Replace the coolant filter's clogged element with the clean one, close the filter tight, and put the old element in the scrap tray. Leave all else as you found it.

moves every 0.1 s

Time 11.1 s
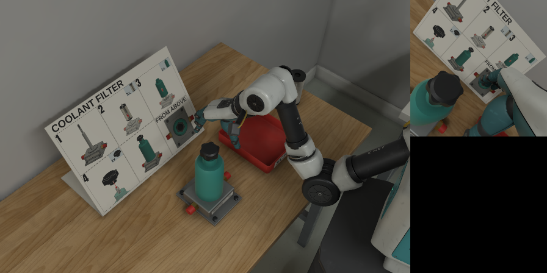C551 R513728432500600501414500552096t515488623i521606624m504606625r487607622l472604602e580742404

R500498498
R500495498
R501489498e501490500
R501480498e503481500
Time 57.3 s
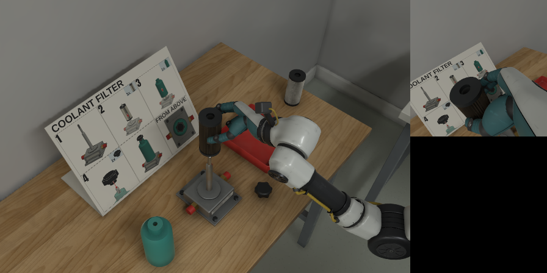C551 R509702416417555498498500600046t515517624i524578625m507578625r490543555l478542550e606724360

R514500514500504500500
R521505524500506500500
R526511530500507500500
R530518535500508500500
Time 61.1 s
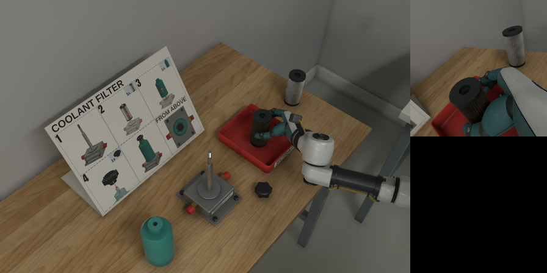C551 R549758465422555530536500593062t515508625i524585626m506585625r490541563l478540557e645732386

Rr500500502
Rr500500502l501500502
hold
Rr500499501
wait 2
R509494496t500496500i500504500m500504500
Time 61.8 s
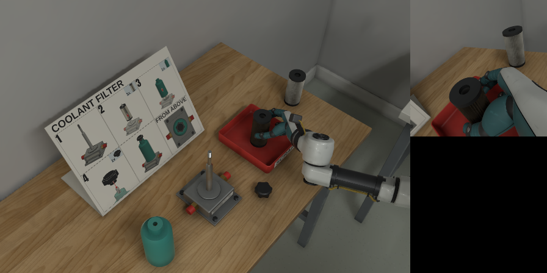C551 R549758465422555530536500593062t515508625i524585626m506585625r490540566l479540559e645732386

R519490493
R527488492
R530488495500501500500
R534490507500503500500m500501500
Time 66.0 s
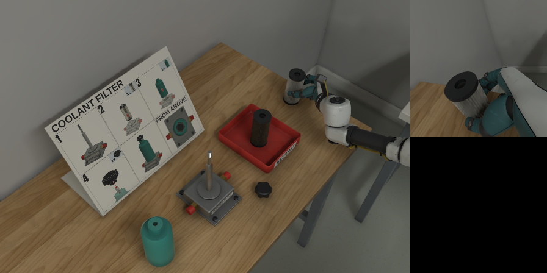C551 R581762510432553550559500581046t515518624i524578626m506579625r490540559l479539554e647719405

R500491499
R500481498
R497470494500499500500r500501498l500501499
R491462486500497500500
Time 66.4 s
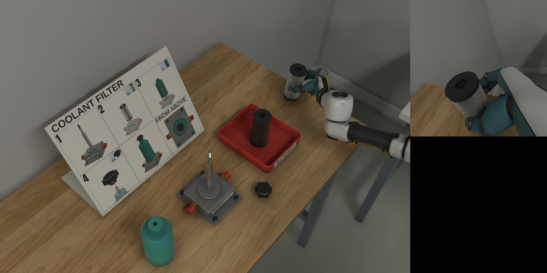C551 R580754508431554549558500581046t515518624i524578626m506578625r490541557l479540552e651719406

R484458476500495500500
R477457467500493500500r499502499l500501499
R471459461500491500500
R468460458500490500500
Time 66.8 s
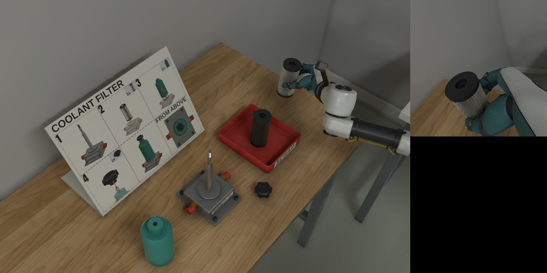C551 R570738495427554542549500587046t515518624i524578626m506578625r490543556l478541551e658718407

R467462456500489500500
R466464455500489500500
R466467455500489500500
R465470454500489500500
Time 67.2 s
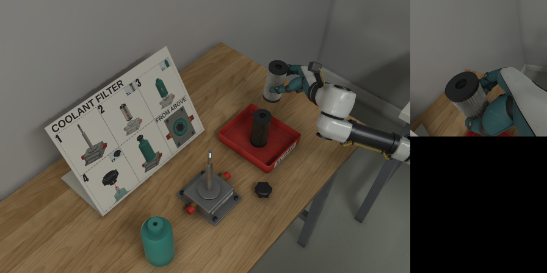C551 R555724476421554530535500593046t515518624i524578626m506578625r490543556l478541551e654720404

R464473452500488500500
R464476451500488500500
R464478451500488500500
R463479450500488500500
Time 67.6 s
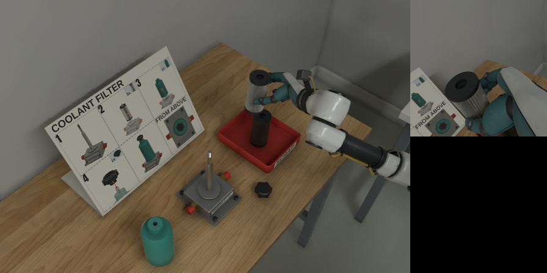C551 R541716459418554518521500598046t515518624i524578626m506578625r490543556l478541551e641726395

R463482451500488500500
R462484450500487501500
R462485449500487501500
R463485449500488500500
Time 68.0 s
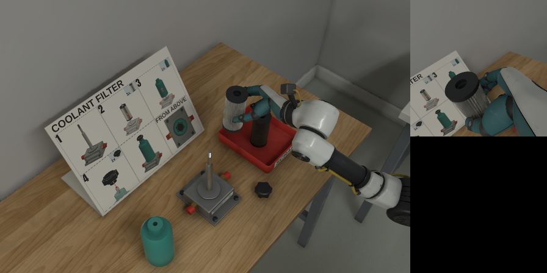C551 R525710438416554503504500600046t515518624i524578626m506578625r490543556l478541551e625729381

R465486452500489500500
R468488457500489500500
R474490465500491501500t505539487l500501500
R482492473500494501500
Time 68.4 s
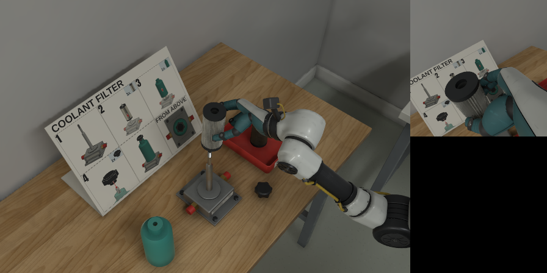C551 R510705419416554490488500599046t516517625i524578626m506578625r490543556l478542551e612727367

R490495483500496500500
R496496492
hold
hold
hold
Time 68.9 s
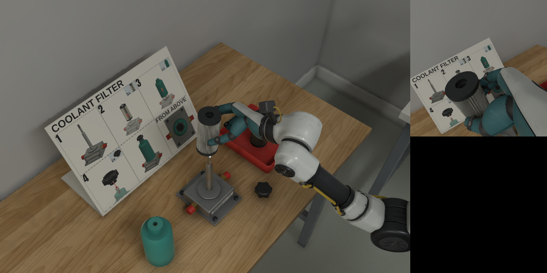C551 R508704416417554488486500599046t516517625i524578626m506578625r490543556l478542551e610726365

hold
hold
R502498498
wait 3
R501499498
R502501498501500498500
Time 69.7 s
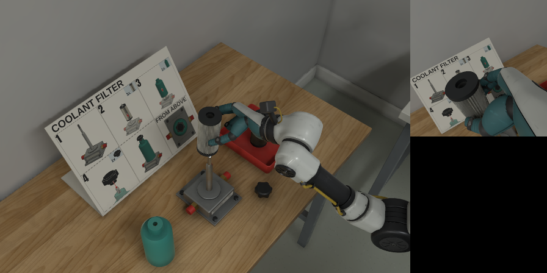C551 R508705416417554488486500599046t516517625i524578626m506578625r490543556l478542551e610726364

R502503498501500497500
R502503498501500497500
R501503498
R501503498
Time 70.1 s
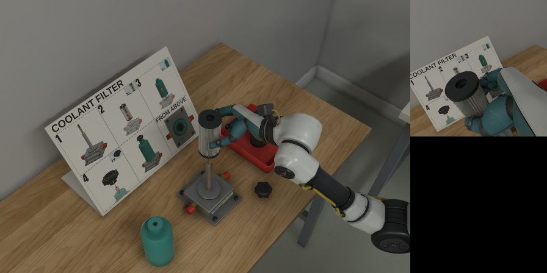C551 R509707415419557488486500599046t516517625i524578626m506578625r490543556l478542551e610726364

R501504499
R501504499
R501504499
R501503499
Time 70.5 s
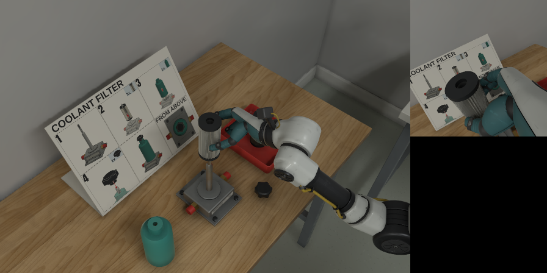C551 R509709415419557488486499599046t516517625i524578626m506578625r490543556l478542551e611727364

R501503498
R501503498
hold
hold
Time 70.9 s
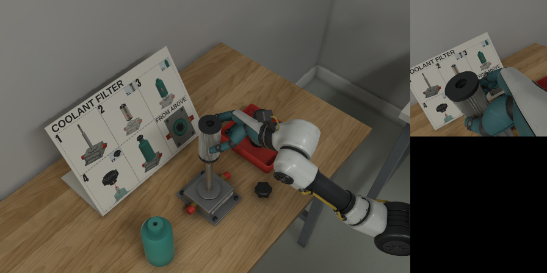C551 R509711415419557488486499599046t516517625i524578626m506578625r490543556l478542551e612727363

hold
R501507499
R501517499
R501528499
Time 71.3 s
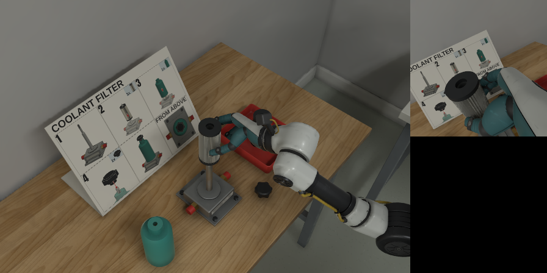C551 R509714415419557488486500599046t516517625i524578626m506578625r490543556l478542551e613728363

R501534499
R501540499
R501542499
R501541498
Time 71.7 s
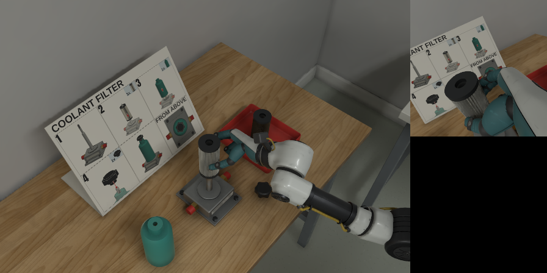C551 R509731416419557488486499599046t516517625i524578626m506578625r490543556l478542551e619732361

R501540498t503540486m499482495
R501533498
R501527499
R501520499
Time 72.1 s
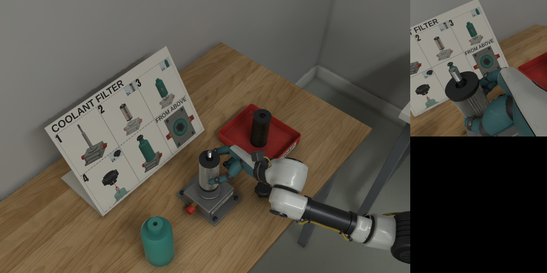C551 R509746415419557488485499599046t516518625i524578626m506578625r490543556l478542551e622734360

R501515499t502531492i498483497m500486497
R501507499t501511498i499494499m500495499
Rt500499500i500501500m500501500
Rt500497500i500503500m500503500
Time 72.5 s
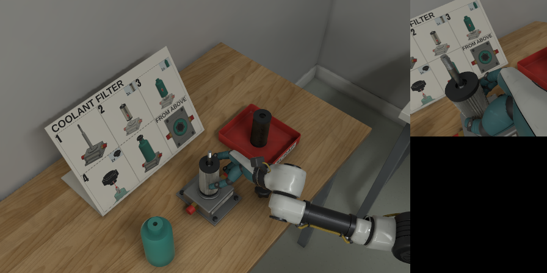C551 R509751415419557488486499599048t516516625i524579626m506579625r490543556l478542551e623734361

Rt500496500i500505500m500505500
Rt500490500i500509500m500510500r500498504l501498503
Rt500493500i500505500m500505500r500499503l501497504
Rt500497500i499500500m501500500r500498506l500499503
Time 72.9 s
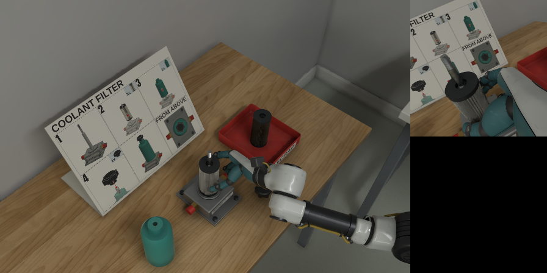C551 R509751415419557488486499599065t516507625i524587626m506588625r490542559l478540553e623734361

Ri500498500r500500504l500500502
Rt499501500m500498500r500500504
Rr500500502l501500502
Rt500501500r500500502
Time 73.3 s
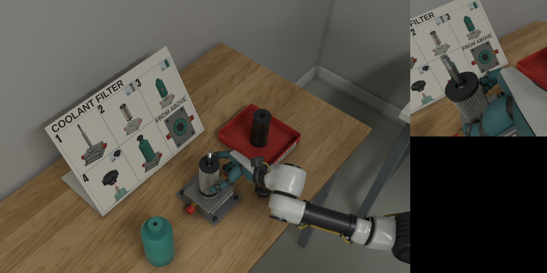C551 R509751415419557488486499599062t515508625i524585626m506585625r490541563l478540556e623734360

Rr500500502l500500502
hold
R505496499t500496500i500504500m500504500r500499501l500500502
R514493501
R524488502
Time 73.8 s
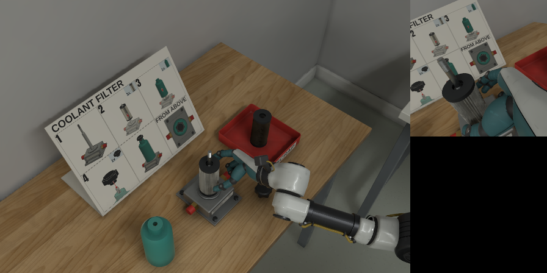C551 R513749416419557489486499599068t515505625i524589626m506588625r490540566l478540559e625735361

R532484502l501499501
R530482496500499500500t500488500i500512500m500513500
R523481487500498500500t500488500
R513478475500496500500
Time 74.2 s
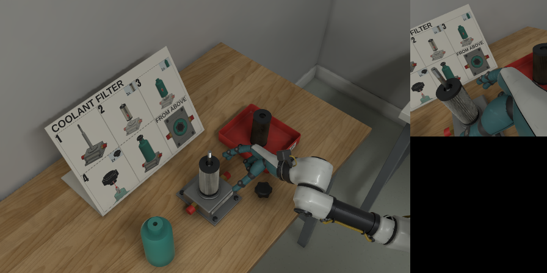C551 R524742413419557487484500599092t515493625i524601626m506600625r490540566l479539560e635738360

R506474463500493501500
R497473456500490501500
R487474454499488501500
R473479457499485501500
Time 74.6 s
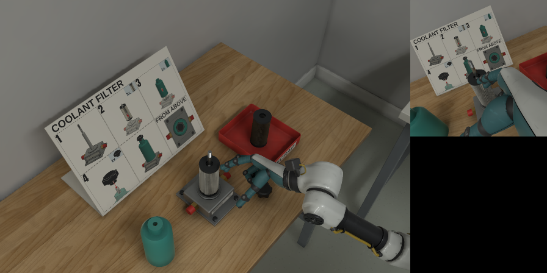C551 R521732395421556475470500595094t515493624i524601626m506601625r490540566l479539560e632738349

R460486463499483501500
R450494472499483501500
R445500479499484501500
R447504486500486502500
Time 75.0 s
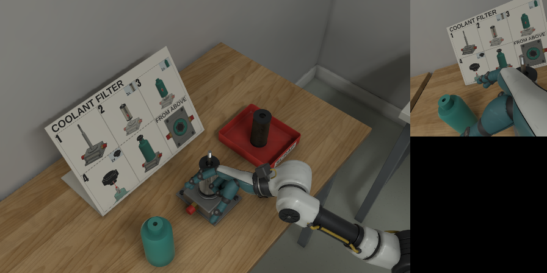C551 R500730383428554456448500586094t515493624i524601626m506601625r490540566l479539560e618732348

R452505491500488502500
R462505495499491501500
R472504497499494500500
R484502499500496500500
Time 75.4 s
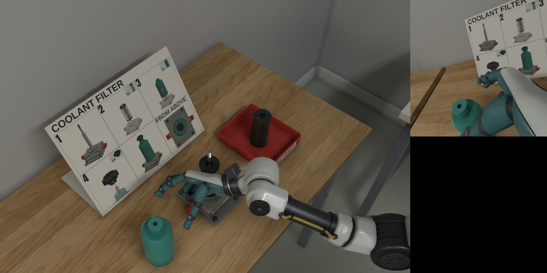C551 R485733381434553447438500578094t515493624i524601626m506601625r490540566l479539560e606724354

R494500500
hold
hold
R497508496
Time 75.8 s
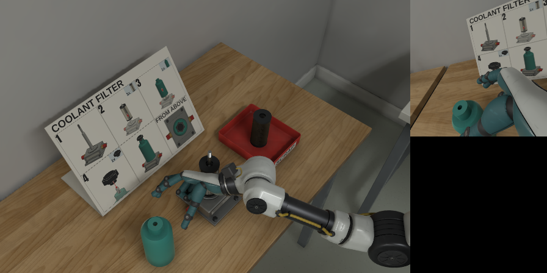C551 R484733381434553447437500578094t515493624i524601626m506601625r490540566l479539560e604723355

R492519492
R489527489
R489528489t500504500i500496500m500495500
R489530489
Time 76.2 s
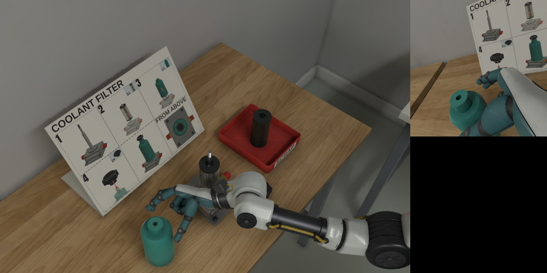C551 R480745378434553447437500578088t515495625i524598626m506599625r490540566l479539560e602722354

R489529489t500502500m500499500
R491525490t500508501i499497500m500496500r500500499l500500499
R493520492t500499500i500501500m500499500r500500501l501500500
R496510495t500508501i500497501m500495500r500500499l500500499
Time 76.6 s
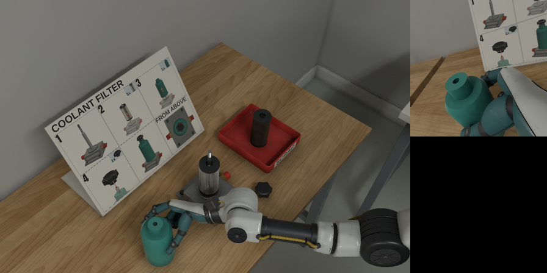C551 R476755374434553447437500578082t515499625i524597626m506595625r490540566l479539559e598718353

Rt500497499i500500499m500501500r500500501l500500501
R501498499i500500499
Rt500495499i500498499m500494500
Ri500488500m500488500
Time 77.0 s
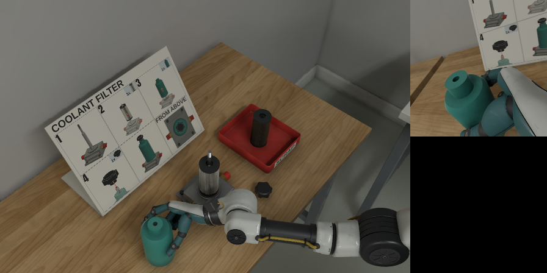C551 R475756374434553447437500578081t515497624i524593625m506591625r490540567l479539560e597717353

Ri500487500m500488500
Rt501512501i500497501m500499500r500500499l500500499
Rt501527501i499495501m500495499r500500497l501500497
Rt502540497i499488500m500488498
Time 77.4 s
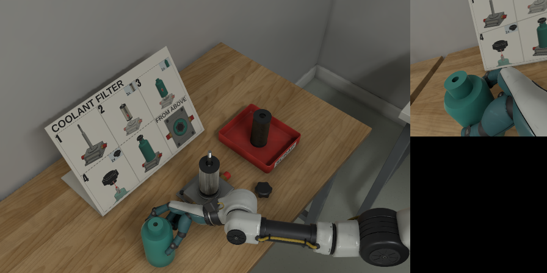C551 R476756374434553447437500578071t515502625i524587626m506588625r490540565l479539559e597717353

Rt502539495i499482498m500482496r500500497l501501497
Rt502539494i499479498m500479496r500500497l501500497
Rr500500497l500500498
Ri498480498r500500497l500500498
Rr500501497l500500498
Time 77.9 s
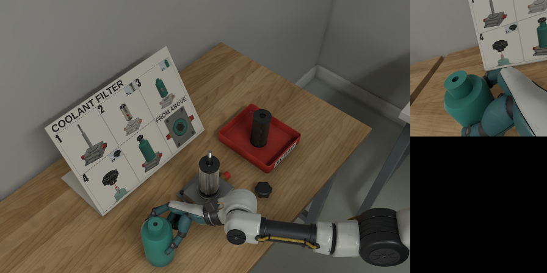C551 R475756374434553447437500578069t515503625i524586626m507587625r490540560l479540554e597717353

R501498499
R501492499r500501498l500501498
R501482499
R503467503500502501500
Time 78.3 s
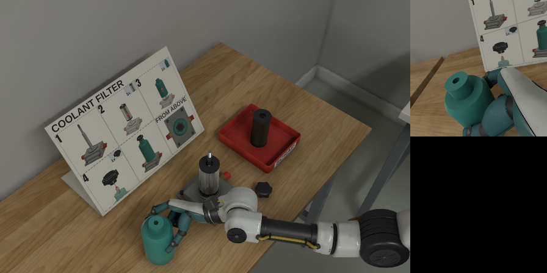C551 R476752375434553447438500578069t513503625i523586626m506587625r490541558l478540552e598718353

R509455509500504501500t505539494i499481498r500501498l500501499
R516447515500506501500
R520443521500508500500
R523442525500510500500m499480496r499502499
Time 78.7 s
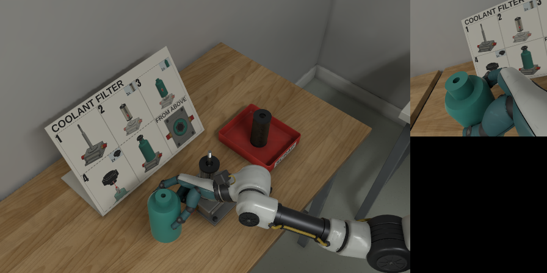C551 R482731382429553454446500584069t513503624i523586626m506587625r490542556l478541551e602722352

R523444527500511500500
R524446529500511500500
R525446530500511501500
R528449532500512501500
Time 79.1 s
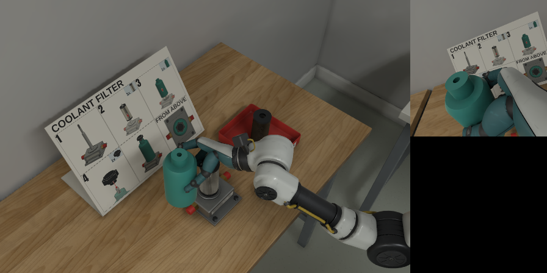C551 R491713393423553464458500591069t513503624i523586626m505587625r490543556l478541551e604723355

R530452534501514500500
R531461535501514500500
R530472535500514500500t506540495
R526486530500512500500
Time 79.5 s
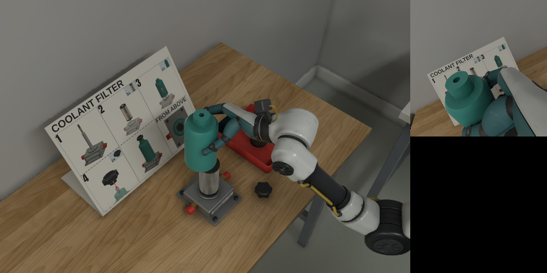C551 R504698410417553482479500598069t514503625i523586626m505587625r490543556l478541551e604722361

R520495523500509500500
R512500513500506500500
R506499505
hold
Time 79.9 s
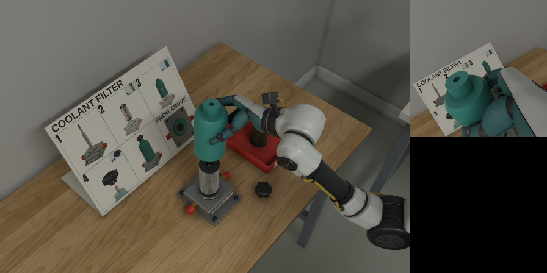C551 R508698416416553488486500599069t515503625i523586626m505587625r490543556l478541551e607724365

hold
R500507499501500499500
R500519500502499498500
R500533500t503540494m500481496
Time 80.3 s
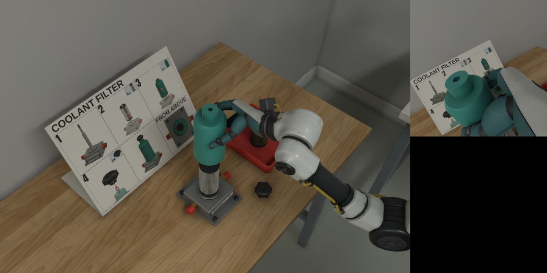C551 R508704416417554488485499599069t515503625i523586626m505587625r490543556l478541551e609725365

R501541500501500500500
R502548499
R502548498
R501541498
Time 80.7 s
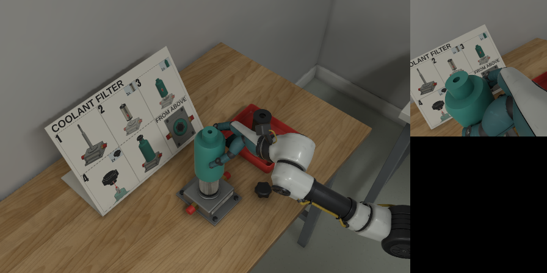C551 R508724416417554489485499599069t514503625i523586626m505587625r490543556l478541551e617730363

R501533498
R501527499
R502525499
R502524499
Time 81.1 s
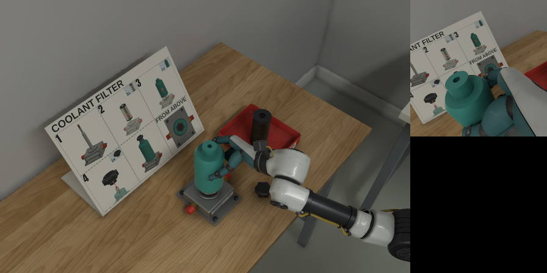C551 R508736416417554489486499599069t514503625i523586626m505587625r490543556l478541551e621733362

R501524499
R501519499
R501513499t503530498i499486499m500485498
R501505498t501510501i500495500m500495500
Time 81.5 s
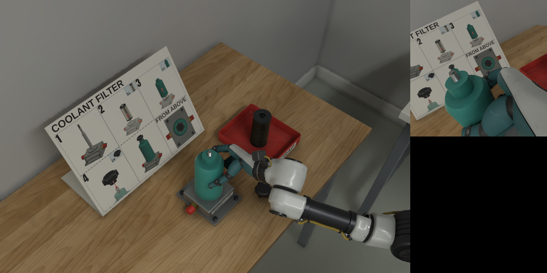C551 R508745416417554489485499599069t515502625i523586626m505587625r490543556l478541551e623734361

Rt499499500i500501500m500501500
Rt500498500i500503500m500503500
Rt500496500i500505500m500505500
Rt501494500i500509500m501510500r500498504l500500503
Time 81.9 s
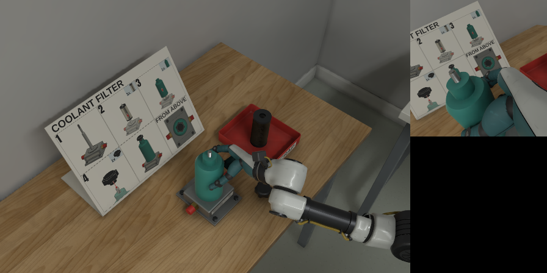C551 R508745416417554489486498599078t514497625i523591626m505591626r490543556l478541551e622734361

Rt501497500i501507500m501507500r500499503l500499503
Rt501500500r500498506l501498506
Rr500499504
R501499499t500501500r500500504l500500503
